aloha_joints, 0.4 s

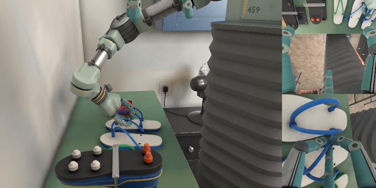R joints 57 44 -92 67 138 -116 -52, 341 -345 844, -68 9 -73, -25 91 34, 10, tips 0 -13 147, 11 6 147, -11 7 147. L joints 111 1 -90 85 -107 113 -43, 446 -81 1241, 0 0 -100, 0 -100 0, 142, tips 0 82 147, 71 -41 147, -71 -41 147. Torso joints 506. Base. Camera 774 336 1257, -55 -76 -36, -81 59 0
[1.930, 0.021, -1.572, 1.480, -1.859, 1.964, -0.748, 1.00, 0.000, 0.082, 0.147, 0.071, -0.041, 0.147, -0.071, -0.041, 0.147, 0.994, 0.761, -1.614, 1.167, 2.409, -2.020, -0.908, 0.07, 0.000, -0.013, 0.147, 0.011, 0.006, 0.147, -0.011, 0.007, 0.147, 0.506, 0.000, 0.000, 0.000]

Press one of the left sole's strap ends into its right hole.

[1.930, 0.021, -1.573, 1.480, -1.859, 1.964, -0.749, 1.00, 0.000, 0.082, 0.147, 0.071, -0.041, 0.147, -0.071, -0.041, 0.147, 0.935, 0.787, -1.585, 1.199, 2.386, -1.901, -0.864, 0.07, 0.000, -0.013, 0.147, 0.011, 0.007, 0.147, -0.010, 0.006, 0.147, 0.506, 0.000, 0.000, 0.000]
